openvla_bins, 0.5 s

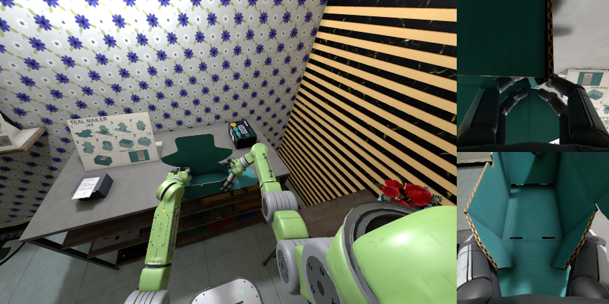R -38 143 839, -75 56 35, -19 -69 70, 126, tips 17 -73 146, 18 70 147, -18 64 150, -18 -66 149. L -242 107 785, -15 -15 98, -98 14 -13, 19, tips 18 16 147, 18 -19 147, -18 -16 147, -18 16 147. Base. Camera 1523, 0 -71 -70

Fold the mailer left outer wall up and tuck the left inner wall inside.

128 128 128 128 128 128 226 128 128 128 128 128 128 128 128 128 128 128 128 126 128 127 131 131 110 39 128 130 128 128 128 128 128 134 128 128 123 128 128 128 128
